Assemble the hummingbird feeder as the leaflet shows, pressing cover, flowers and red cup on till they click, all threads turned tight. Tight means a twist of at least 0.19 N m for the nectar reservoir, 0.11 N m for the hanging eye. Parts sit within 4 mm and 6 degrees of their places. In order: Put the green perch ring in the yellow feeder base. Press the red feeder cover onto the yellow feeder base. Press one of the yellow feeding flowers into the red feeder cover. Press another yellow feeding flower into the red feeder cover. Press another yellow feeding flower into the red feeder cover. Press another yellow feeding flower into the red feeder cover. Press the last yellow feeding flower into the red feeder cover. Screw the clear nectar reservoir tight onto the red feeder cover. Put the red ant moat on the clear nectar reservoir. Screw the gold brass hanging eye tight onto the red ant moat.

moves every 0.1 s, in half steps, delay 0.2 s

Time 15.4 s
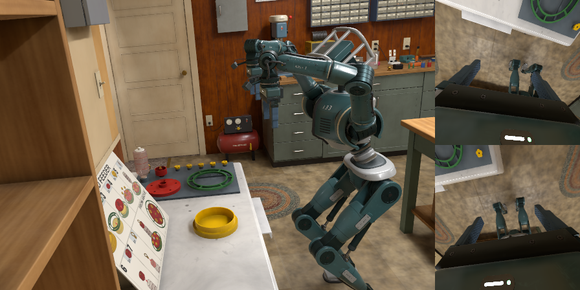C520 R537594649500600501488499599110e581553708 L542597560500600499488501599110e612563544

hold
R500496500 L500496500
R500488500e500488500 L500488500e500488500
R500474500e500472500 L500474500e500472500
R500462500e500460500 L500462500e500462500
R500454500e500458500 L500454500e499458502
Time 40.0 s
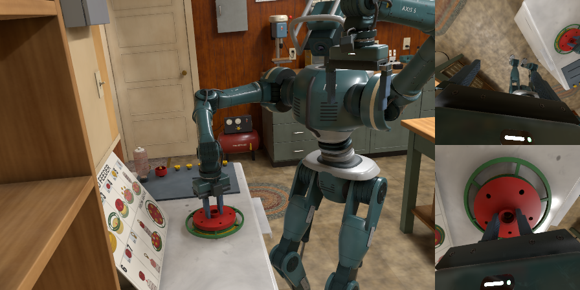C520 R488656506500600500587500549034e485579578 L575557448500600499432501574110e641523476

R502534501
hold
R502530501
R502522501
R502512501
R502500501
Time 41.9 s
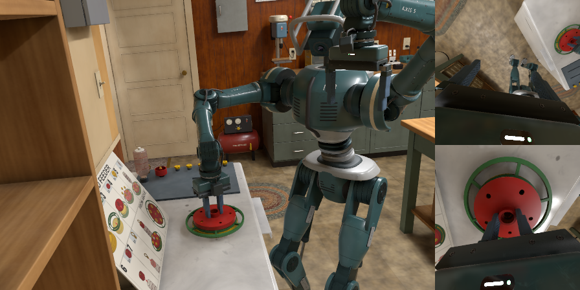C520 R488656506500600500587500549034e484579578 L575557447500600499432501574110e641523476

hold
hold
hold
R502494501
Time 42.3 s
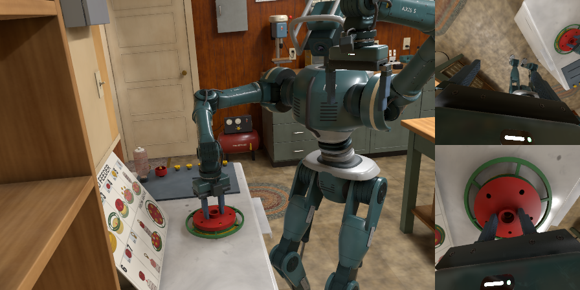C520 R488656506500600500587500549044e484579578 L575557447500600499432501574110e641523476

R502484501
R499468502
R498458506
R490456523
R482462542500498500500
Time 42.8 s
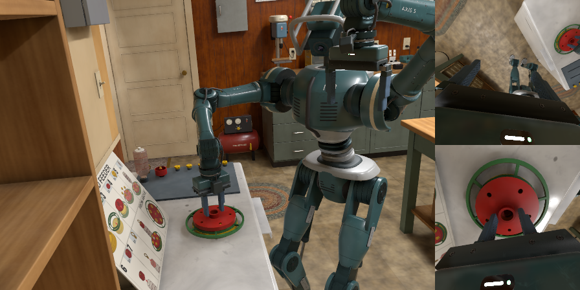C520 R488652506500600500587500549044e484577579 L575557447500600499432501574110e641523476

R472472566500496500500e478474565
R466484585
R466492597501496498500
R469494603501494498492
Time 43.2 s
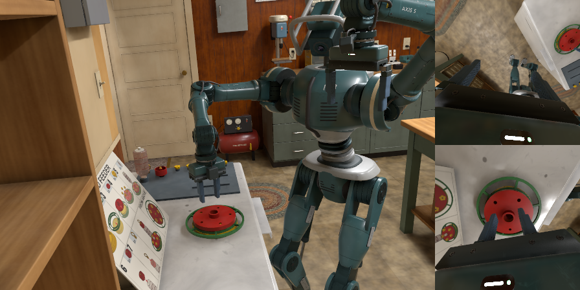C520 R484644515499600500587501550044e481572589 L575557447500600499432501574110e641523476

R473496604
R479498604500496500500
R486498604500494500500
R491500606
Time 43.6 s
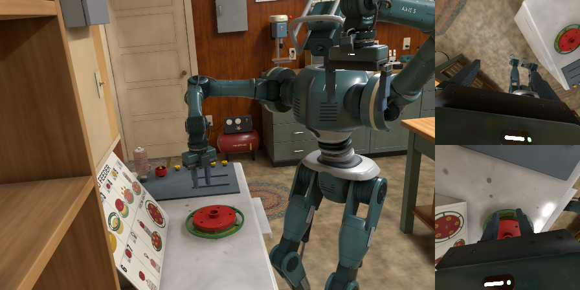C520 R476643540500600500585500553036e477570617 L575557447500600499432501574110e641523476

R495502607503496500500e521504601
R502504608503496500500e530504600
R509504606501496498500
R515506605500496500500
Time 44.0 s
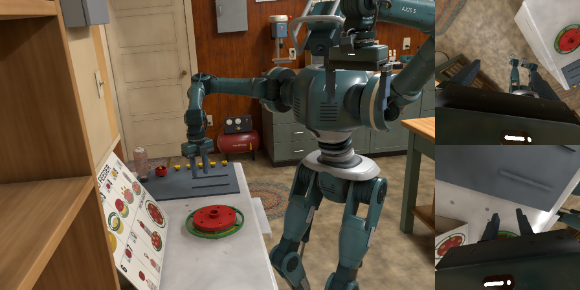C520 R475643560500600499583500556036e480571634 L575557447500600499432501574110e641523476

R520508605502494501500
R527510603
R533510600501496498500
R535512600501496498500
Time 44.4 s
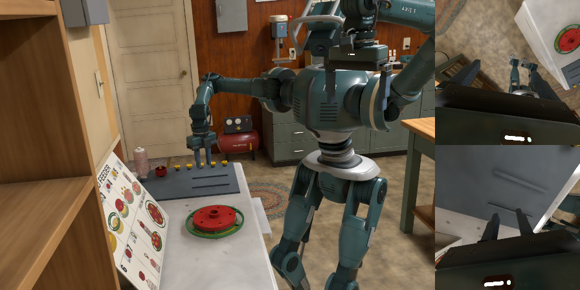C520 R478644584500600499581501559036e491577658 L575557447500600499432501574110e641523476

R540514598503496500500
R545514595503496500500e609536570
R547516589500496500500e616530558
R547520580500496500500e614520546
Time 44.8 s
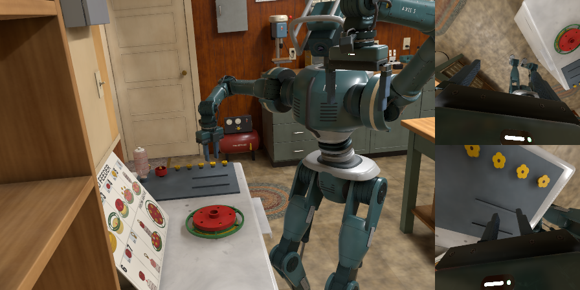C520 R486646605500600500579500561036e510585677 L575557447500600499432501574110e641523476

R537526561501496498500e587514528
R524528539
R511522520
R505516507
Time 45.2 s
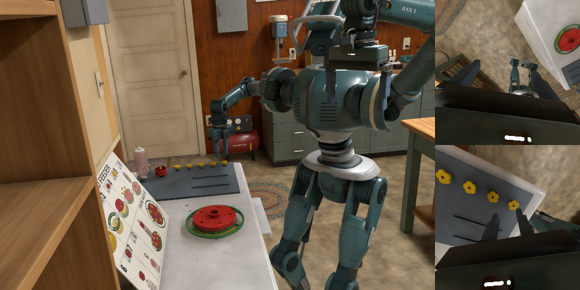C520 R496651623500600499577501564036e537590688 L575557447500600499432501574110e641523476

R500508500
hold
hold
R500502500
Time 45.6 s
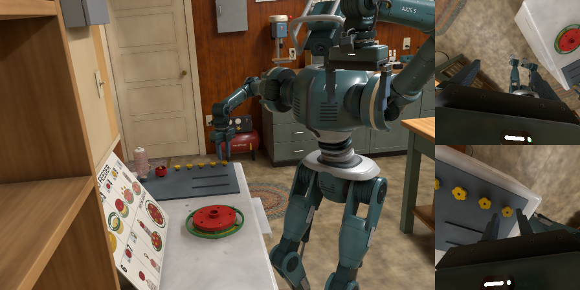C520 R497654625500600500577500564036e537590688 L575557447500600499432501574110e641523476

hold
R500500500
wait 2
R501506498
R501514498
